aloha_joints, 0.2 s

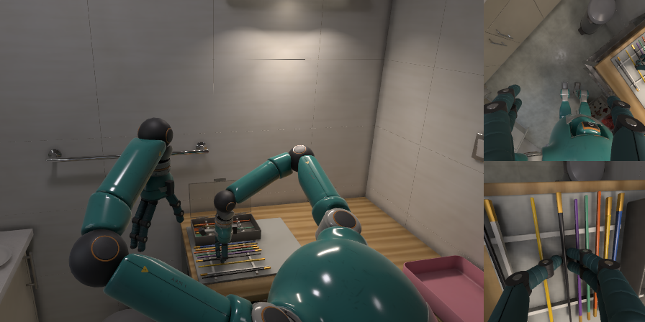R joints 137 79 -113 119 92 -70 112, 489 -255 30, 12 -12 -99, 66 -73 17, 7, tips 0 -13 145, 12 12 147, -12 12 146. L joints 146 62 -66 94 -56 115 -15, 422 123 339, 0 0 -100, 0 -100 0, 126, tips 0 75 145, 12 -74 147, -12 -74 147. Torso joints 354. Base. Camera -146 742 806, 46 -82 -33, -87 -50 2
[2.544, 1.089, -1.144, 1.648, -0.976, 2.013, -0.257, 1.00, 0.000, 0.075, 0.145, 0.012, -0.074, 0.147, -0.012, -0.074, 0.147, 2.400, 1.372, -1.979, 2.069, 1.613, -1.220, 1.963, 0.06, 0.000, -0.013, 0.145, 0.012, 0.012, 0.147, -0.012, 0.012, 0.146, 0.354, 0.000, 0.000, 0.000]

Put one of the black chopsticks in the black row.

[2.544, 1.089, -1.144, 1.648, -0.976, 2.013, -0.257, 1.00, 0.000, 0.075, 0.145, 0.012, -0.074, 0.147, -0.012, -0.074, 0.147, 2.400, 1.373, -1.979, 2.069, 1.613, -1.221, 1.963, 0.00, 0.000, -0.009, 0.145, 0.012, 0.006, 0.147, -0.012, 0.007, 0.146, 0.354, 0.000, 0.000, 0.000]
